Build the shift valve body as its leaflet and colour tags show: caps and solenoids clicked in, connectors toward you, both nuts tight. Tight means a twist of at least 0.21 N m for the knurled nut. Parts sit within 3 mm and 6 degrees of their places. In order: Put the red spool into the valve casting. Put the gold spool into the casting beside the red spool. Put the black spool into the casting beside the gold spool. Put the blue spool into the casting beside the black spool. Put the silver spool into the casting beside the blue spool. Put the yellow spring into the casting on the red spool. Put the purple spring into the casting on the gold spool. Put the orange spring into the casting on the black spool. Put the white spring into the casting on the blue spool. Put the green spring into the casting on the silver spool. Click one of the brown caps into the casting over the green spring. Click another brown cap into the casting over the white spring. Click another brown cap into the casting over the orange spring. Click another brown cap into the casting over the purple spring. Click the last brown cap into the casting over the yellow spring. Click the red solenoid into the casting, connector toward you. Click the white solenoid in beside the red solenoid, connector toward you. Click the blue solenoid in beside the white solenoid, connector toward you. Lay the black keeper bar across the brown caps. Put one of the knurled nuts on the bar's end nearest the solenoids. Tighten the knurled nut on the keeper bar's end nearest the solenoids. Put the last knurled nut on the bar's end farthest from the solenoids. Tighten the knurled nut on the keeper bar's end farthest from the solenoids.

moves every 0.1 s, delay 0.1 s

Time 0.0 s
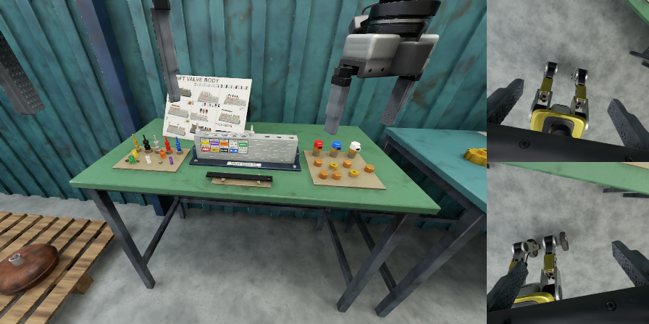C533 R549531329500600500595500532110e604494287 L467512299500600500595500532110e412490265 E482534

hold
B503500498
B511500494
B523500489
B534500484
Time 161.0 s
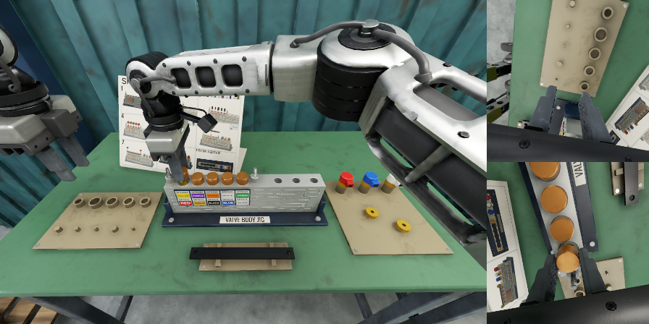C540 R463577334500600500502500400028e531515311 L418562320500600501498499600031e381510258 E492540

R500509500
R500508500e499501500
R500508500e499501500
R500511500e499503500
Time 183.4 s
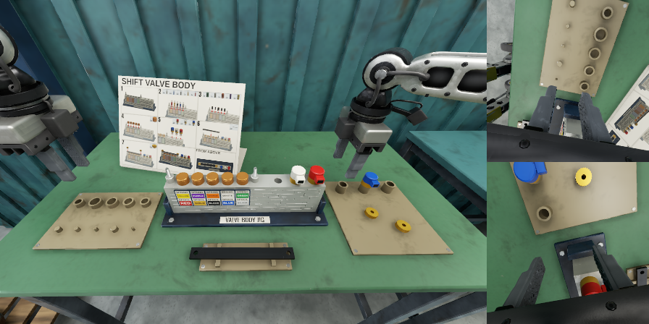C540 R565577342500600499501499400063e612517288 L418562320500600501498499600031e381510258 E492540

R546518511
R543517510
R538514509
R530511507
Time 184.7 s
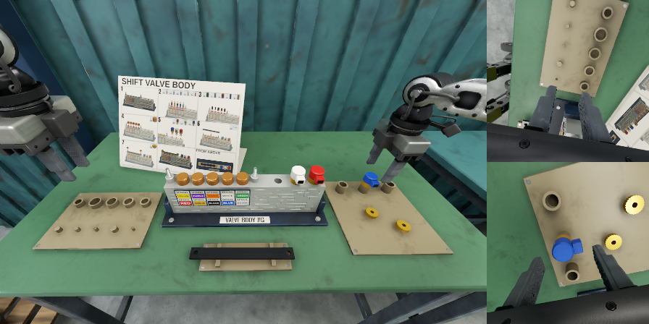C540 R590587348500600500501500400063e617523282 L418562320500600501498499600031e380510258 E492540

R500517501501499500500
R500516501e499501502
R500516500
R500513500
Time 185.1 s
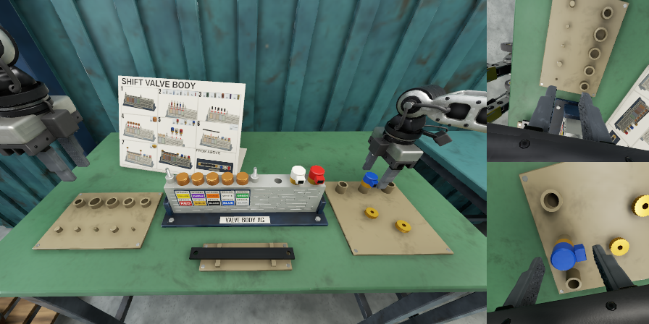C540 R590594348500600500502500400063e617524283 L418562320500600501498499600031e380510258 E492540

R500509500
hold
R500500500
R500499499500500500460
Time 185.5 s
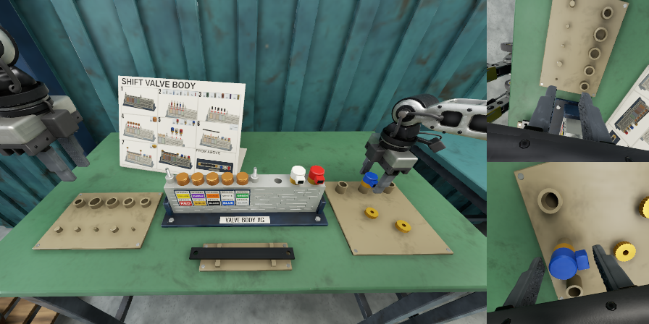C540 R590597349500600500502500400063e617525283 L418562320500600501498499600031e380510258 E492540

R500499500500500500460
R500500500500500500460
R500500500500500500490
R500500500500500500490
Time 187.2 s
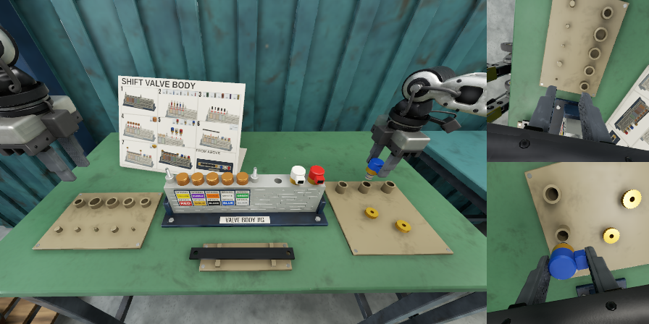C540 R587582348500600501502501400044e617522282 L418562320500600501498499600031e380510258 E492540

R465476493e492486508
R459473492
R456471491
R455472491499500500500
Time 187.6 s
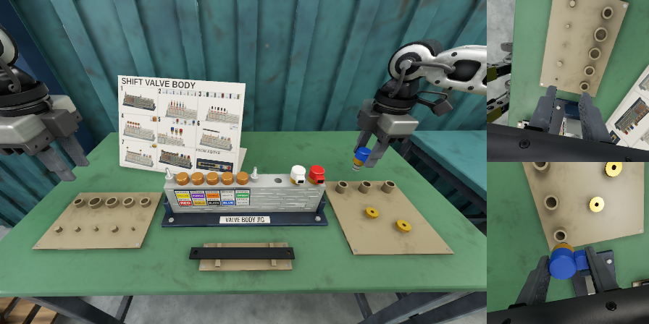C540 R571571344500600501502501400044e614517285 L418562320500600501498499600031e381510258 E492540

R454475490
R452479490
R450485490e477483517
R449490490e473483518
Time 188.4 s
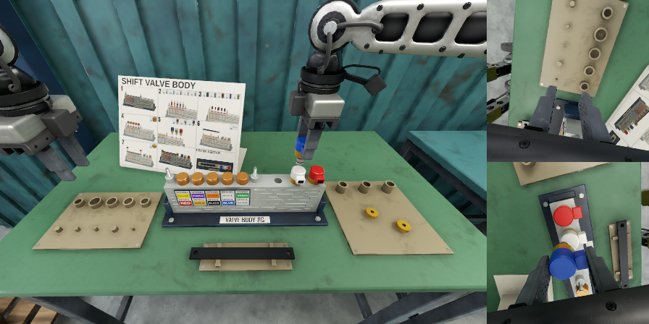C540 R529559335501600500502500400044e594504300 L418562320500600501498499600031e381510258 E492540

R478502495
R486505497
R493511499
R498517500
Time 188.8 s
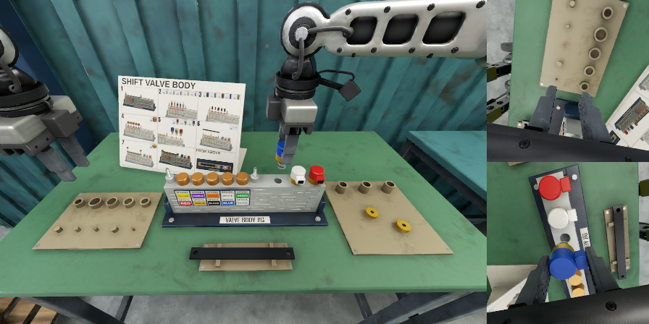C540 R520562333500600500502500400044e586504304 L418562320500600501498499600031e381510258 E492540

R500519500
R500516500
R500509500
hold
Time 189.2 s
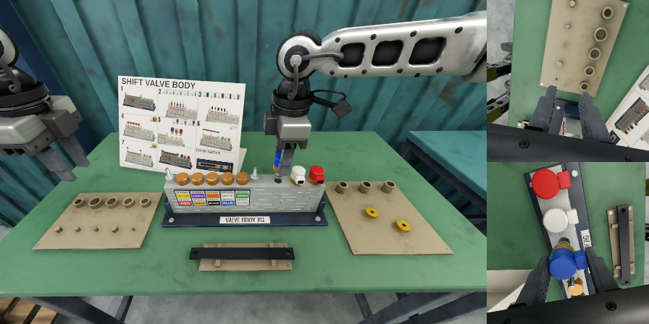C540 R520569333500600500502500400044e586507305 L418562320500600501498499600031e380510258 E492540

hold
R501504499
R501509499500501500500
R501510500
R500508500
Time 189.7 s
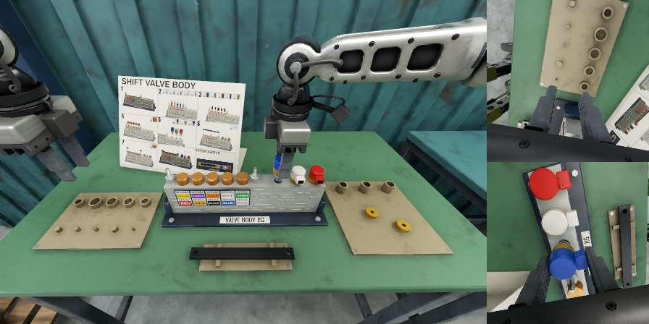C540 R521571333500600500501500400044e587508306 L418562320500600501498499600031e380510258 E492540

R500509500
R500512500
R500512500e499502501
R500511500
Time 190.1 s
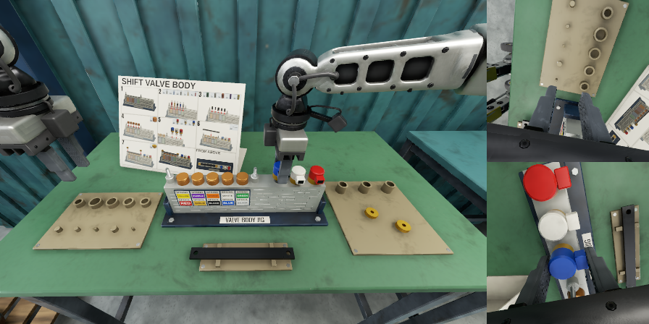C540 R521575333500600500501500400044e587510306 L418562320500600501498499600031e380510258 E492540

R500509500
R500508500
hold
R501508500
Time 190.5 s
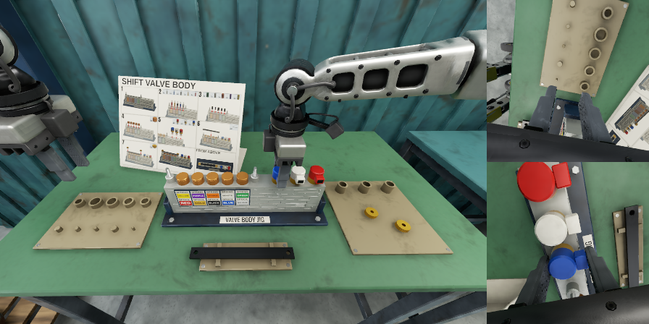C540 R521578334500600500501500400044e586510307 L418562320500600501498499600031e380510258 E492540

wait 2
R500503500
R500499500
R500498500
hold
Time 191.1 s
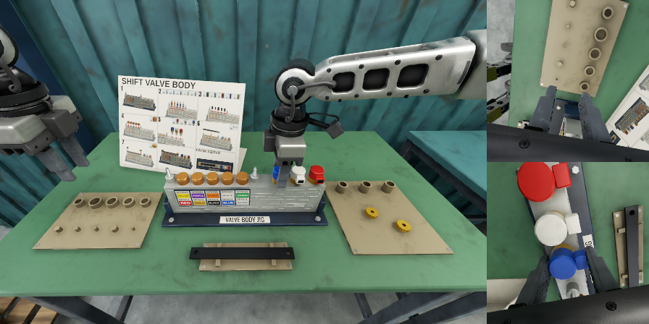C540 R521578333500600500501500400044e586510306 L418562320500600501498499600031e380510258 E492540

hold
hold
R500498500500500500514 L503495499
R500497500500500500513 L508491498500500500512
R501492500 L515496496
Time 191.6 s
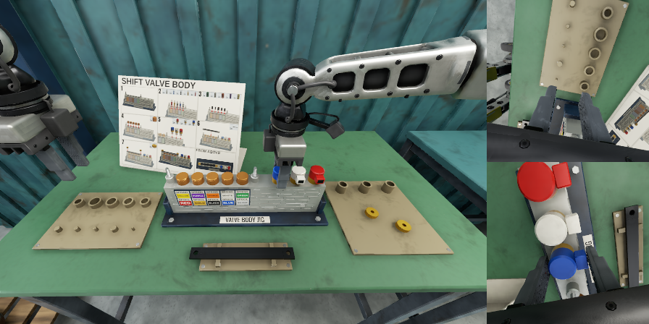C540 R521577333500600500501500400058e587510306 L419560320500600501498499600036e381509259 E492540

R501486500 L521504495
R501481500 L530511493
R502479499500500500491 L538514491e510495514
R509482499 L545517489e513494518
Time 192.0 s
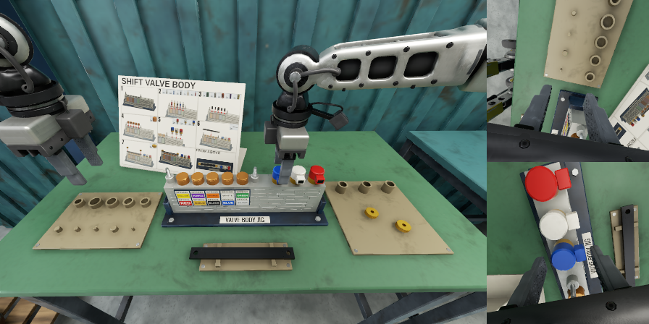C540 R521571333500600500501500400048e587507305 L430563317500600501498499600043e384508263 E492540

R518488498 L549517488e517495522
R526495498 L550518487e520497525
R534502497 L549518488e523497526
R543506496 L549518488e528497528
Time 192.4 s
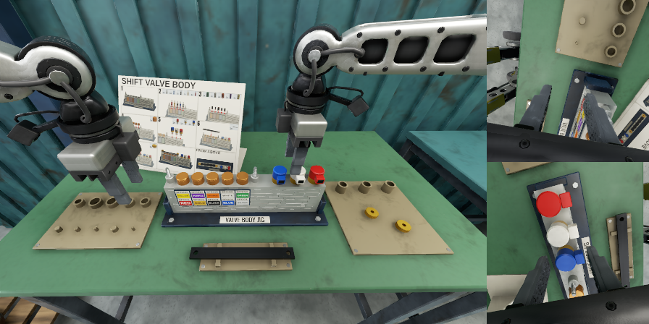C540 R528566333500600500501500400048e593507302 L448569313499600501498499600043e390506271 E492540

R550509495 L550518488e532499529
R552514495 L550518487e535500528
R551521495 L550519488e538501527
R548527495 L549519488500501499500e541502525
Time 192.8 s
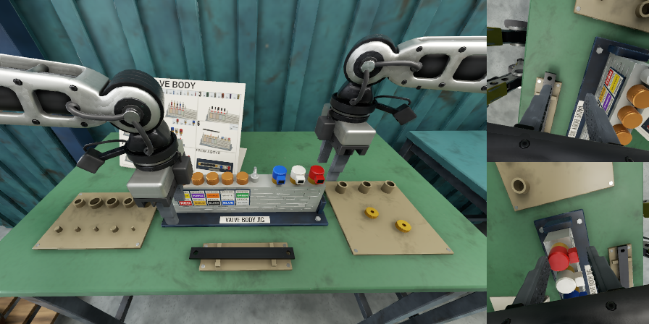C540 R548570331500600500501500400048e608512291 L469577308499600500498500600043e404505283 E492540

R545532495 L548518488
R543535495 L544516489
R541536496 L538513491
R538533497 L528510493
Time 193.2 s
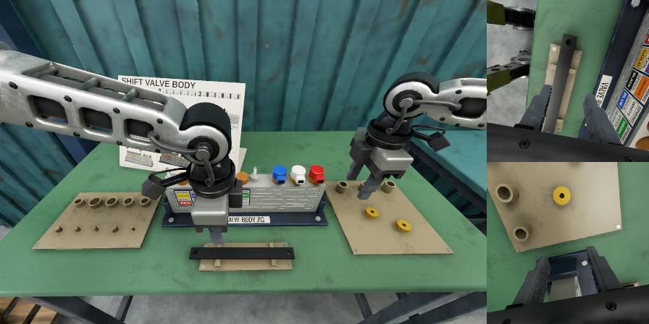C540 R568584329500600500501500400048e619522278 L490585303500600500499500600043e422507293 E492540

R533528497500499499500 L519507495
R524521497 L509504498
R516514499
R507507500
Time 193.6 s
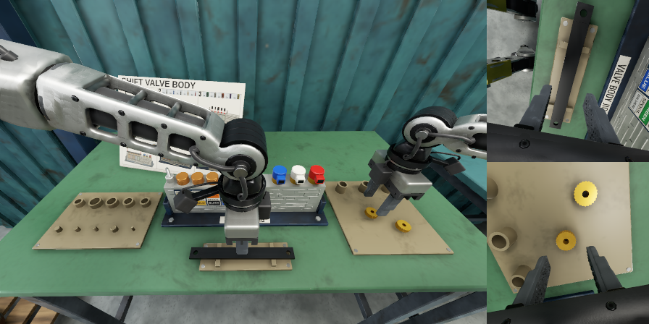C540 R582596328500600500502500400048e624528270 L499588301500600500499500600043e431509296 E492540

hold
R500500500
hold
L500501500
L500507500
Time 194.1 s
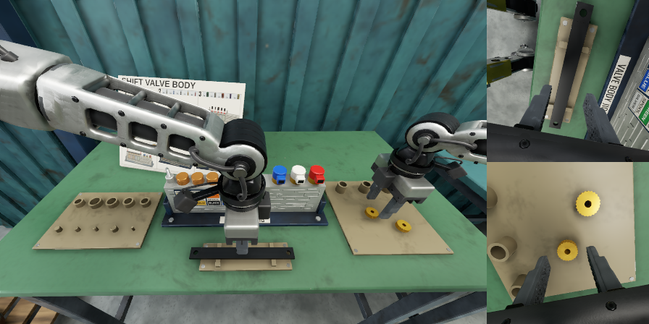C540 R584598328501600500502500400048e624528270 L499588301500600500499500600043e431509296 E492540

L500514499
L500519499
L500522499
L499523499
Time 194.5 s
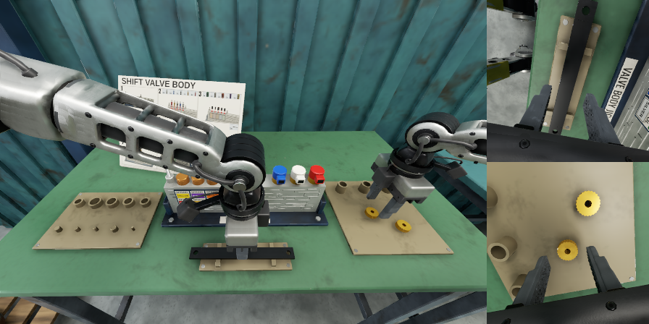C540 R584598328501600500502500400048e624528270 L499595301500600500499500600043e432512297 E492540

L499522500
L500518500
L500513500
L500507500
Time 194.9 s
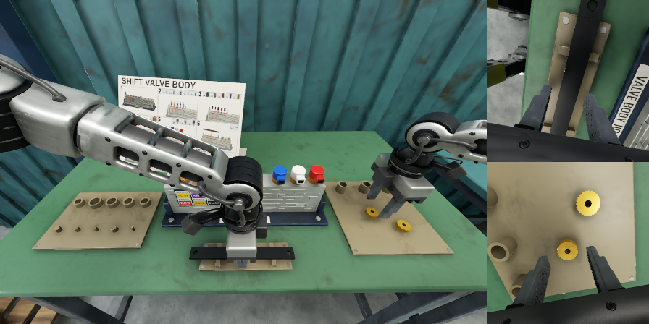C540 R584598328501600500502500400048e624528270 L499604300500600500499500600043e433518299 E492540

L500503500
hold
L500500500499500500460
L500499500499500500460
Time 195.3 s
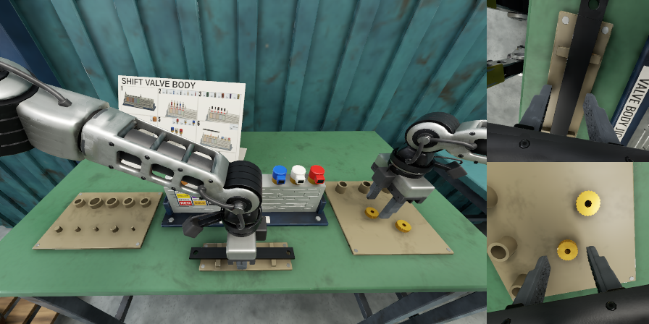C540 R584598328501600500502500400048e624528270 L499605300500600500499500600043e433519299 E492540

L500499500500500500462
hold
hold
hold
L500492501
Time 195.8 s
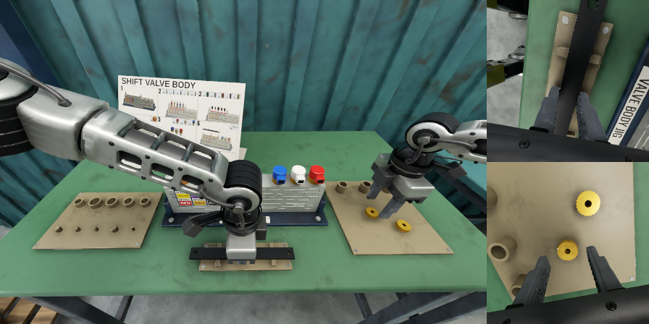C540 R584598328501600500502500400048e624528270 L499605300500600500499500600024e433519299 E492540

L499484502
L496478506
L494474512
L491472519
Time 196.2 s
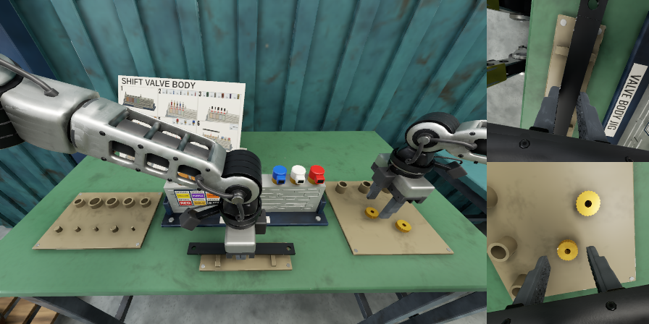C540 R584598328501600500502500400048e624528270 L498599302500600500499500600024e431516298 E492540

L488470524e487485493
L485468527
L484465530
L484465531
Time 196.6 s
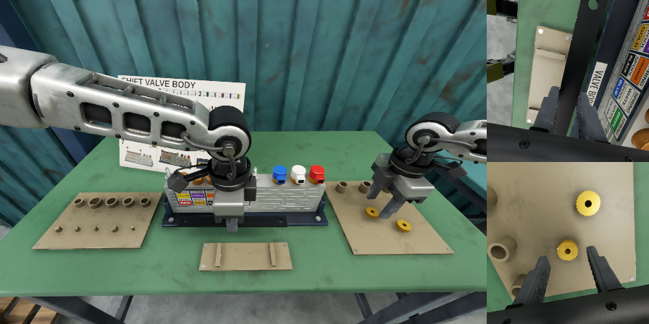C540 R584598328501600500502500400048e624528270 L493586311500600500499500600024e426510295 E492540

L485466530
L486470526
L487476523
L488483522
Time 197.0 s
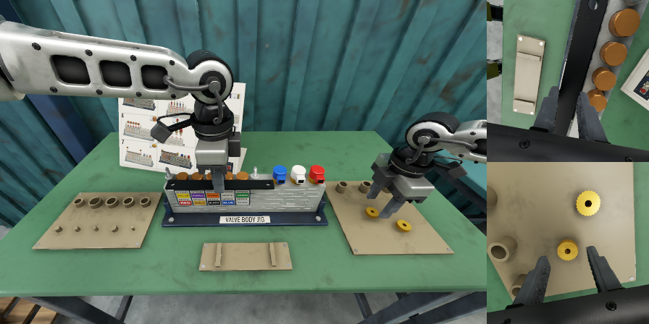C540 R584598328501600500502500400048e624528270 L486572324500600500499500600024e422506293 E492540

L489490521
L491497517
L494501512
L497502506
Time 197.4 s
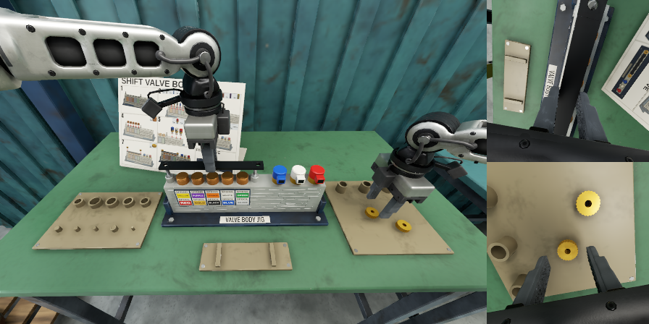C540 R584598328501600500502500400048e624528270 L481567332500600500499500600024e421506293 E492540

hold
hold
hold
L500503500500499501500
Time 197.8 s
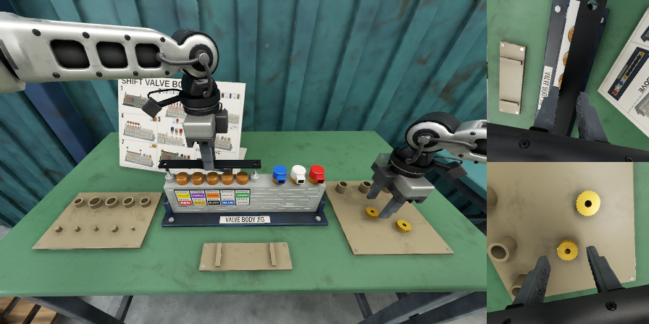C540 R584598328501600500502500400048e624528270 L481568334500600500499500600024e421507293 E492540

L501508500500498501500
L501509499
L500507499
L500508500
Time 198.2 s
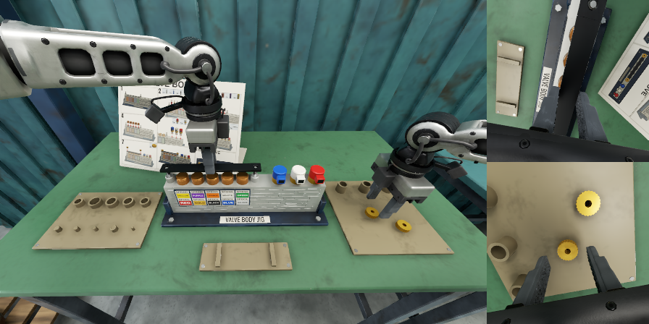C540 R584598328501600500502500400048e624528270 L481571334499600500497500600024e422508293 E492540

L500511500
L500512500
L500510499
hold
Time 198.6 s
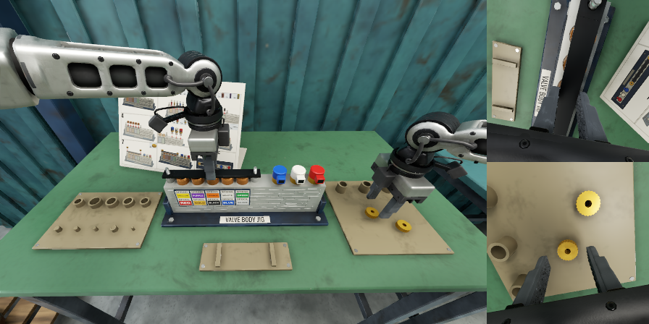C540 R584598328501600500502500400048e624528270 L481576334499600500497500600024e422510294 E492540

L500502500
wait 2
R500497500 L500502500500499500514
R500495500 L500501500500499500512
R500498500 L500495500e500494498
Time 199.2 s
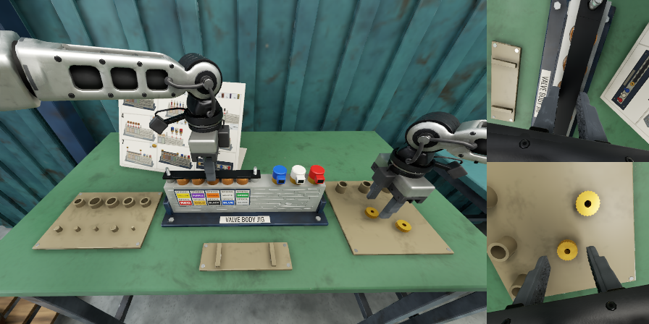C540 R584597328501600500502500400048e624528270 L481576334499600500497500600024e422510294 E492540

R500503500 L498487500
R500504500 L494483498
R500502500 L487484497
L480488496
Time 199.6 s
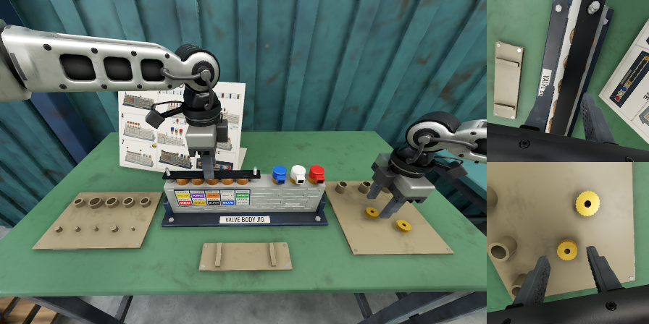C540 R584598328501600500502500400048e624528270 L479571333499600500496500600036e419507292 E492540

L473493494
L465494493
L457494491500501500500
L452494490
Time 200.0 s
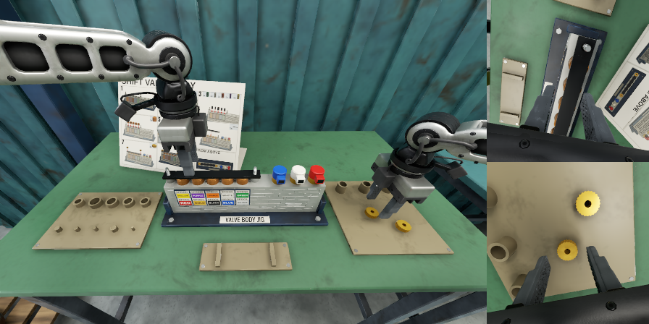C540 R584598328500600500502500400048e624528270 L468568331499600500496500600036e411506288 E492540

L450493489e464499473
L450493489e467499471
L451493489
L451493490
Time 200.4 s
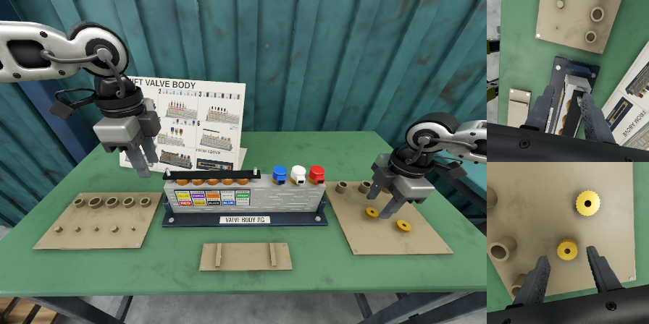C540 R584598328500600500502500400048e624528270 L447565326500600500497500600036e395506276 E492540

L451493490
L456494491
L463495492
L473496494
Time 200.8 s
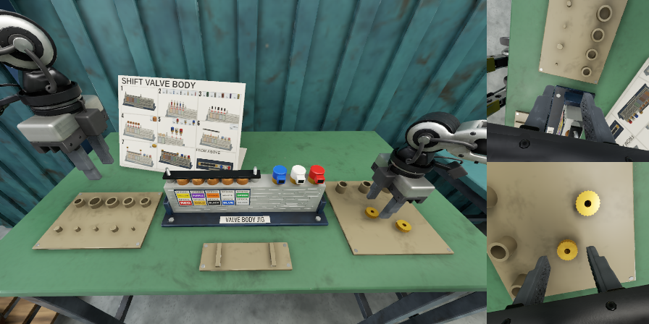C540 R584598328500600500502500400048e624528270 L427562322500600500497500600036e384509264 E492540

L482497497
L491498499
hold
hold
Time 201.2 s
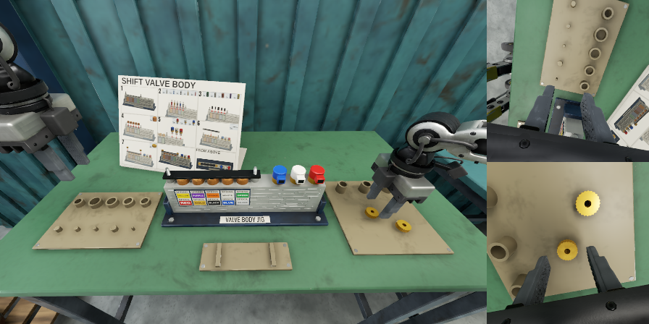C540 R584598328501600500502500400048e624528270 L418561320500600500497500600036e380511258 E492540

hold
R500505500
R500511501500500501500
R500514501e498498503
R500513500
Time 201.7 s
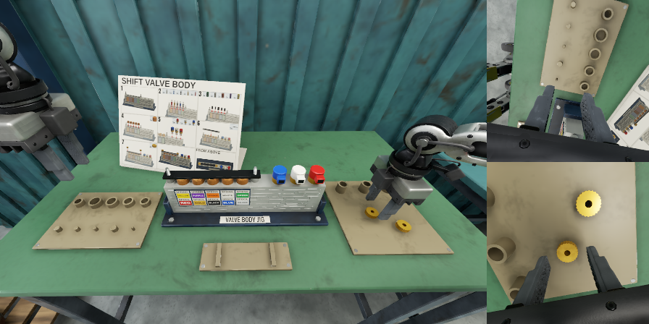C540 R584601328500600500502500400048e624528270 L418561320499600500497500600036e381511259 E492540

R499511500
R499510500
hold
hold
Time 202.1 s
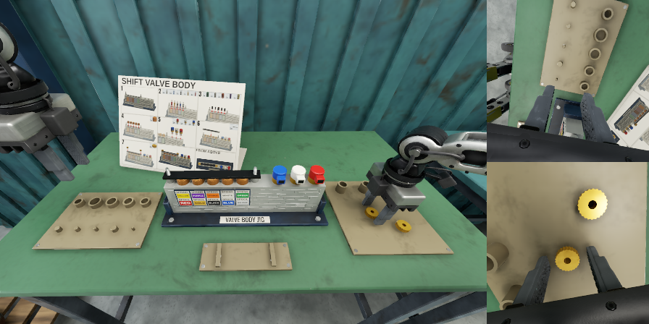C540 R584605328500600500502500400048e623528272 L418561320499600500497500600036e381511259 E492540

R501500500
R501500500500501500460
R500500500500501500460
R500500500500500500460
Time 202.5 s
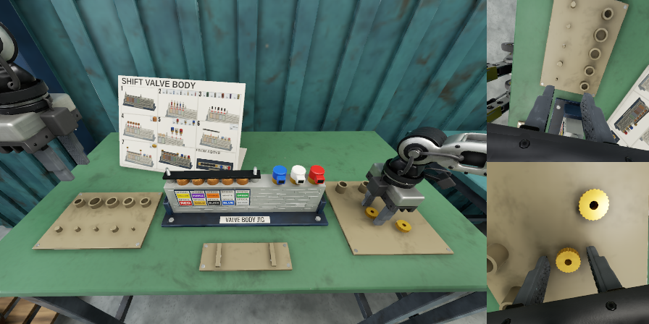C540 R584605328500600500502500400047e623528271 L418561320499600500497500600036e381511259 E492540

R500500500500499500490
R500500500500500500490
R500500500500500500490
hold
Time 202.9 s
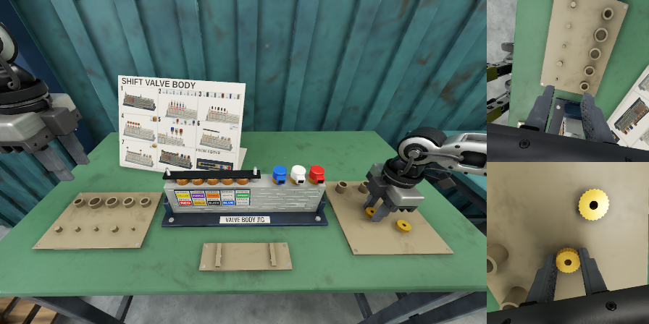C540 R584605328500600500502500400029e623528271 L418561320499600500497500600036e381511259 E492540

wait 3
R499491500500498500500
R497482500500493500500
R490475501500485500500
R482473502500476500500
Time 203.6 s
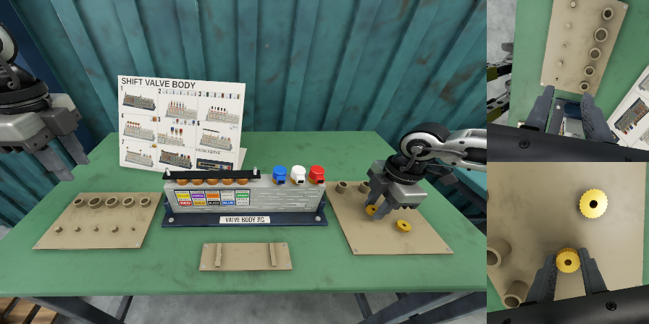C540 R584602328500600500507500400029e624528271 L418561320499600500497500600036e380511259 E492540

R473469503500467500500
R467466503500462500500
R463463504500459500500e487482522
R462463504500457500500e483477524
